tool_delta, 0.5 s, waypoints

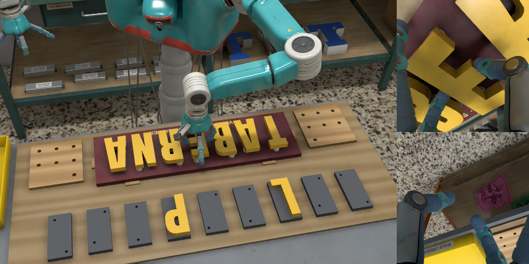R -545 934 1241, 1 100 -3, 51 -3 -86, 30, tips 0 -21 123, 96 0 108, 0 22 123, -96 0 108. L -3 1058 967, 0 100 7, -98 1 -18, 39, tips 0 25 122, 77 0 122, 0 -28 122, -76 0 121. Base. Camera 1115, 0 73 69, 100 0 0

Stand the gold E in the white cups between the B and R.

R500500500500500500501t500500500i500500500m500500500r500500500 L501501507500500500485t500482490i500500500m500528484r500500500 B500500500
